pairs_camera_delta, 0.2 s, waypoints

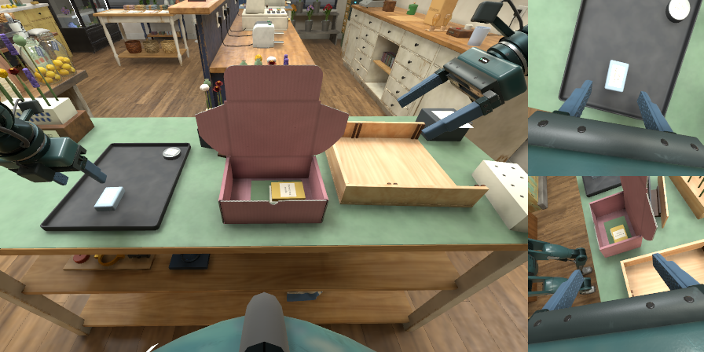R 281 -113 415, -71 48 52, 9 -67 74, 110. L -400 5 496, -2 43 90, 100 -5 5, 73. Base. Head 0 42. Camera 454, 0 -74 -67

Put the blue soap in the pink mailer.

R: position x=-1 y=+0 z=-1 rotation rx=+0.0 ry=-0.2 rz=+0.5 | L: position x=+0 y=+23 z=+48 rotation rx=+0.0 ry=+0.1 rz=+0.1 grip=-10 | base forward=+0 left=-1 turn_left=+0.0 | head pan=+0.1 tilt=+0.0
